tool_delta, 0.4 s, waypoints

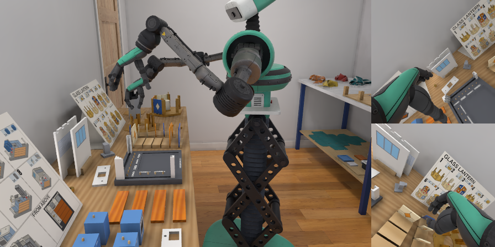R -243 332 1367, 0 100 0, -100 0 -2, 16, tips 15 31 124, 24 63 125, 7 63 125, -10 40 66, -22 39 59. L -190 177 1016, 1 100 -1, 100 -1 -9, 96, tips 15 12 123, 21 -106 124, 4 -106 125, -13 -107 122, -28 -104 102. Base. Camera 513, -1 30 96, 100 2 0

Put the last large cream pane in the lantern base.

R541505548500500509499t500500500m500499500r500500500l501500499 L500500500500500500500 B500500500
